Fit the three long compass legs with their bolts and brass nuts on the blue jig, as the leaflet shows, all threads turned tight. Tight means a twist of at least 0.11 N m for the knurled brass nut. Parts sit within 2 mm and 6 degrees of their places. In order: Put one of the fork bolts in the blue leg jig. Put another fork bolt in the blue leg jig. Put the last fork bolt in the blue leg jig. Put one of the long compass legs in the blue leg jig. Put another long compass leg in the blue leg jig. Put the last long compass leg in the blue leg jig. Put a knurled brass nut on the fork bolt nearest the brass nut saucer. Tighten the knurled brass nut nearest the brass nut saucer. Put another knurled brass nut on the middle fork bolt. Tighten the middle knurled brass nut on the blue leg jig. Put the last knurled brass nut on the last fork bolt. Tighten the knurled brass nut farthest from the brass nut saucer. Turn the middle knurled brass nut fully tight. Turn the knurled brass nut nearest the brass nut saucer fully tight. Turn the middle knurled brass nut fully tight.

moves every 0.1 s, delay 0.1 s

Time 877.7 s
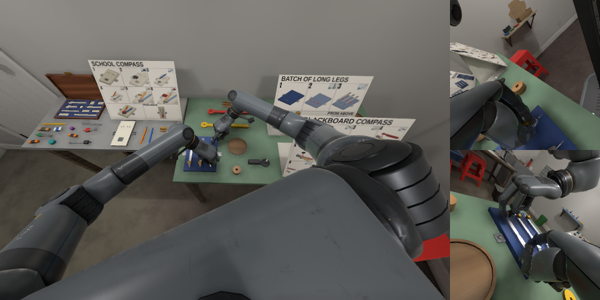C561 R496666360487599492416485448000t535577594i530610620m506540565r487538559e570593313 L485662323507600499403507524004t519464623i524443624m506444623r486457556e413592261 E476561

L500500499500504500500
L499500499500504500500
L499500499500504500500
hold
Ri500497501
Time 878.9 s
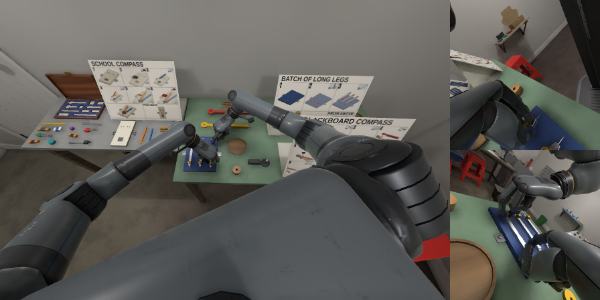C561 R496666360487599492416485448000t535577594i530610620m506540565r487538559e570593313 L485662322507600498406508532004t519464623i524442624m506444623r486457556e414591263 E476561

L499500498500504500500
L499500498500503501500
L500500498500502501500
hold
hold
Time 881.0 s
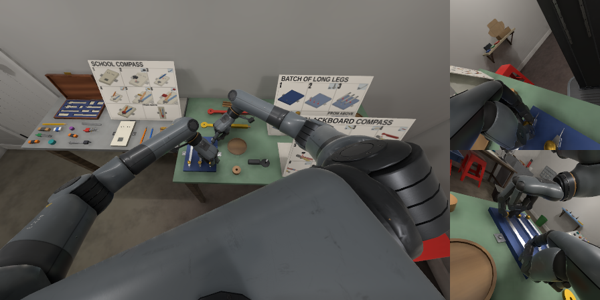C561 R496666360487599492416485448000t535577594i530610622m506540565r487538559e570593313 L485662322507600497412508547004t518464623i524442625m506445623r486457556e418590267 E476561

hold
Ri500500499 Lt497475489i499516493m500510494
Ri500499500
Ri500498500 Lt497481492i499512495m500507496
Lt499493498i500504499m500503499
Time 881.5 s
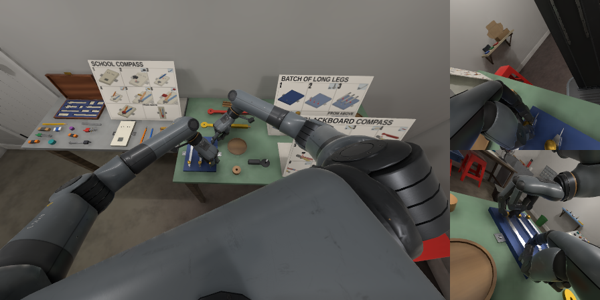C561 R496666360487599492416485448000t535577594i530611620m506540565r487538559e570593313 L485662322507600497413508548004t518464623i524442625m506445623r486457556e418590267 E476561

Lt501500500i500499500m500499500
Ri500497501 Lt500501500m500499500
Lt500501500i500498500m500498500
Ri500496501 L499501498t500502500i500497500m500498500
Ri500496502 Lt499505500i501493500m500493500r500501502
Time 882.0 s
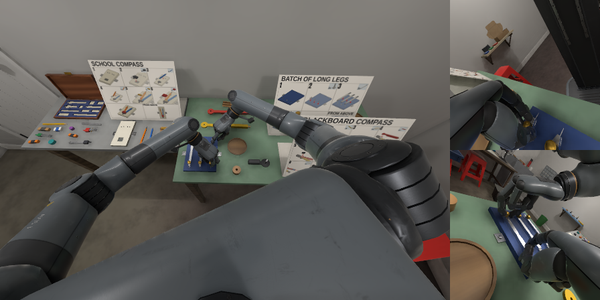C561 R496667360487599492416485448000t535577594i530610620m506540565r487538559e570593313 L485662322507600497413508549009t518467623i525440625m506442624r486457556e418590267 E476561

Ri500497502 Lt499506500i501493500m500492500r500501505
Lt499504500i500496500m500493500r500501505
Ri500498501 Lm500497500r500501505
Lt499500500i500501500m500500501r500501505
Lr500501504
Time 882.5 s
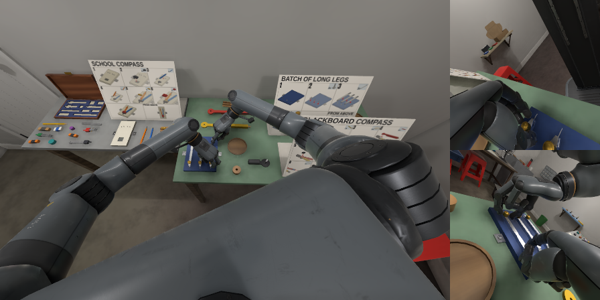C561 R496666360487599492416485448000t535577594i529609621m506540565r487538559e570593313 L485663322507600497413508549022t517472623i525434625m506433624r487459562e418590267 E476561

Ri500498500 Lm500501500r500501503
hold
Ri500499500
L500500500500497500500
R500501500i500498501 L500500501500485500500
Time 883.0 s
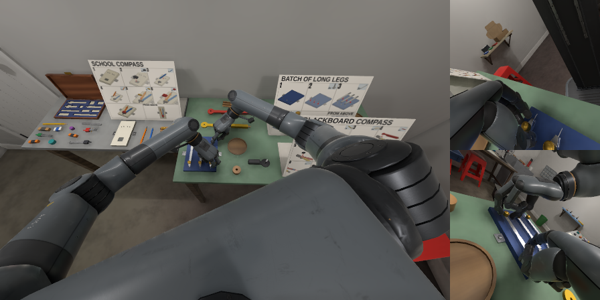C561 R496666360487599492416485448000t535577594i530610620m506540565r487538559e570593313 L485662322507600497412508548021t517472623i525435625m506435624r487460566e418590267 E476561

Ri500498501 L500500502500472500500e479505480
Ri500498501 L500500501500466500500
Ri500498501 L500500499500464500500
L501500499500466500500
L501500499501472500500
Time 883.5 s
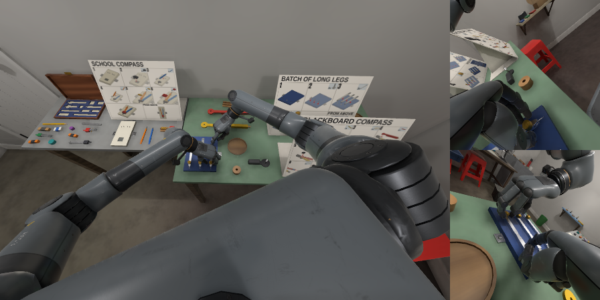C561 R496666360487599492416485448000t535577594i529610621m506540565r487538559e570593313 L485662323507600500401507491021t517472623i525435625m506435624r487460566e408594254 E476561

L501500499501484500500
hold
L500501500500499500500
hold
L500500500
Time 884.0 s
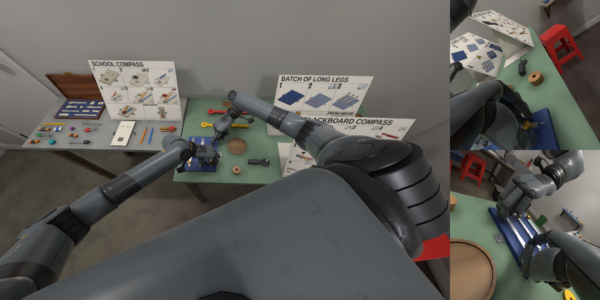C561 R496666360487599492416485448000t535577594i529610621m506540565r487538559e570593313 L485663322507600502403507476021t517472623i525435625m506435624r487460566e406595249 E476561

Lt500498500i500503500m500502500
Lt500496500i500505500m500504500
Lt500496500m500504500
Lt500496500i500505500m500505500
Lt500496500i500505500m500505500
Ri500499501 Lt500496500i500505500m500505500
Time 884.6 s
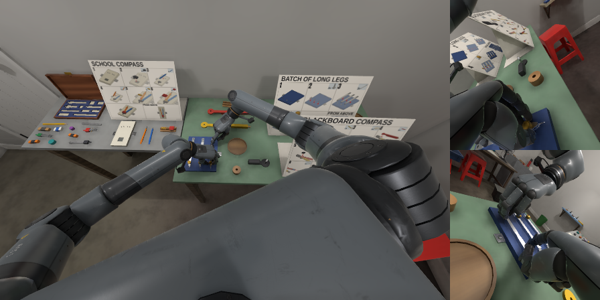C561 R496666360487599492416485448000t535577594i529610621m506540565r487538559e570593313 L485662322507600502403507477012t517468623i525440625m506439624r487460566e406595249 E476561

Lt500499500i500501500m500501500
Ri500499500 Lt501494498i500503498m500502498r500500499
Lm500502498
Ri501500500 Lt501491498i500505499m500505499r500500498
Ri500499500 Lt500491498i500506499m500506498r500499498
Lt501490498m500507498r500499498
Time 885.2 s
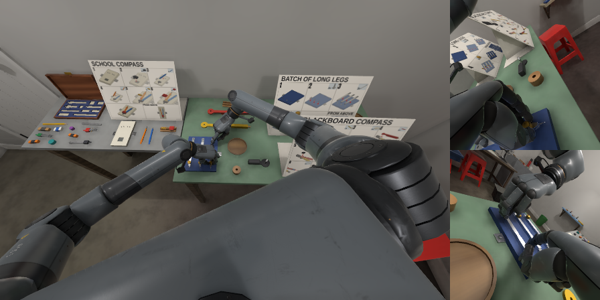C561 R496666360487599492416485448000t535577594i530610621m506540565r487538559e570593313 L485662322507600502403507477008t517466624i524442625m506441625r487460564e406595249 E476561

Lt501489497i499506498r500500498
Lt501488496m500507497r500500498
hold
Ri500498501 Lt501486495i499507497m500508496
Ri500498501
Lt501484495i499508497m500509496r500500499
hold
Ri500499501 L499501501500501500500t501483494i499509497m500511496
L499501501500504500500t502482494r500499499
L499501501500508500500t502481493i499510497m500512495
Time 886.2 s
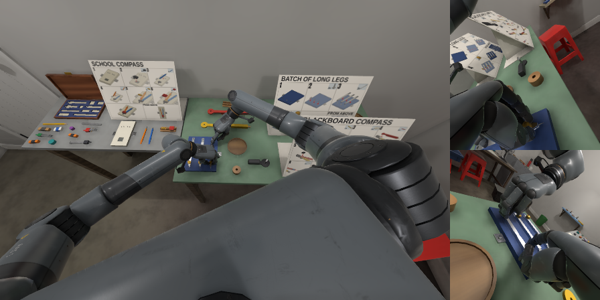C561 R496666360487599492416485448000t535577594i530610621m506540565r487538559e570593314 L485662323508600502403508478007t517465623i524443625m506441625r487459561e406595250 E476561

L499501501500510500500t502480492i499510496r500499499
L499501501499510500500t502479492i499511496r500500499
L499501502499510501500t501478492r500500499
L499501502500509501500t501478491m500512494r500500499
Ri501500500 L499501502500505500500
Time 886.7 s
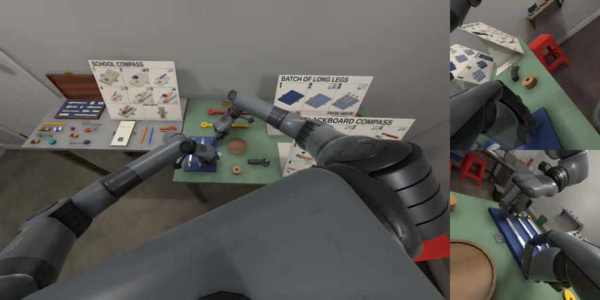C561 R496666360487599492416485448000t535577594i529610621m506540565r487538559e570593314 L485662322507600500400507496004t518464623i524444625m506442624r487458559e407593255 E476561

L500500502500502500500t501477490i499512495m500513494r500500499
Lt501476490
Lt500475489i499513494m500514493
hold
L500500502500503500500t500473488r500499499
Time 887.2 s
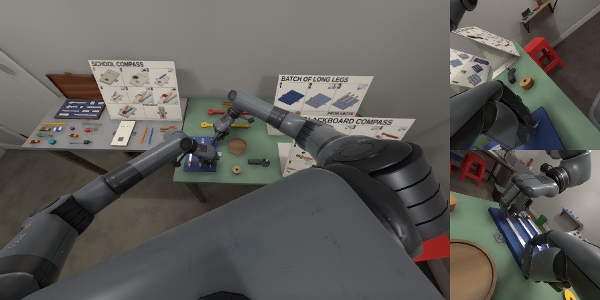C561 R496666360487599492416485448000t535577594i530610621m506540565r487538559e570593314 L485662322507600500400507499003t518464623i524445624m506442624r487458558e408593255 E476561

L499500502500506500500
Ri500500499 L499500502500507500500m500515492r500499499
L500500501500508500500
Ri500499500 L500500501500507500500
L500500501500506500500
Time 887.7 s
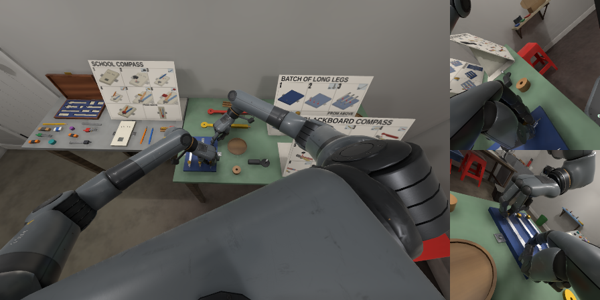C561 R496667360487599492416485448000t535577594i530611620m506540565r487538559e570593313 L485662322508600499401508511003t518463623i524445624m506442624r486457557e409592258 E476561

Ri500498501 L500500501500504500500
hold
hold
L500500501500503500500
L500500500500505500500
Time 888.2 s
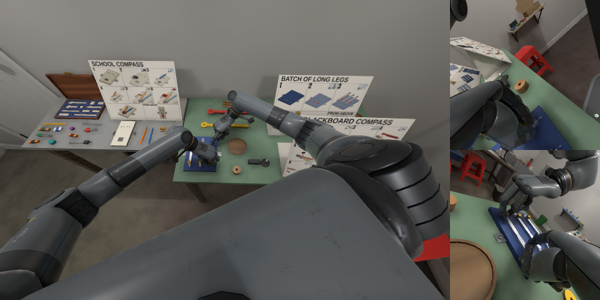C561 R496667360487599492416485448000t535577594i530610620m506540565r487538559e570593313 L485662322508600499402508516003t518463623i524444624m506442624r486457557e410592259 E476561

L500500500500505500500t499473487i499514494r500500499
L500500500500505500500
Ri500498501 L500500500500505500500
Ri500498501 L500500499500504500500
Ri500498501
